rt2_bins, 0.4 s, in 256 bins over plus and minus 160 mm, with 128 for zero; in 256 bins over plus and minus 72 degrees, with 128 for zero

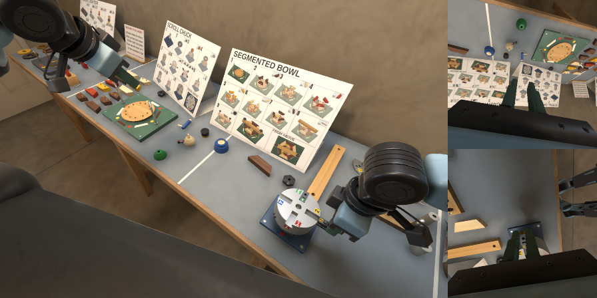R 361 -158 106, 0 0 -100, -94 34 0, 13. L 467 380 315, 57 -1 -82, 30 94 19, 21. Base. Head 19 48. Camera 122 25 554, 64 21 -74, 32 -95 0

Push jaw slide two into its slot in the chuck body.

0 129 132 128 128 128 128 255 128 128 128 128 128 128 205 128 128 128 128 128
